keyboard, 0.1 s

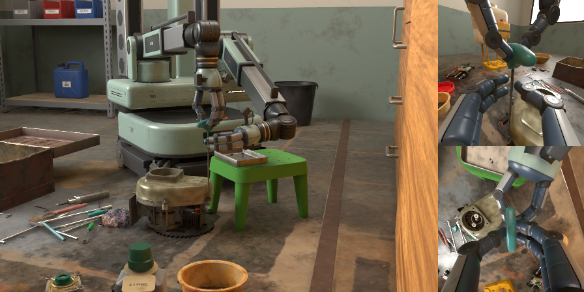R -31 247 1488, 1 100 -2, 72 -2 -70, 10, tips 0 -14 145, 12 14 146, -12 13 146. L -23 309 1489, -92 11 -39, -39 0 92, 8, tips 0 14 146, 12 -12 147, -12 -12 146. Camera 585, 0 21 98, 100 0 0

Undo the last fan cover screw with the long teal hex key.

R> q12 x10 L> x1
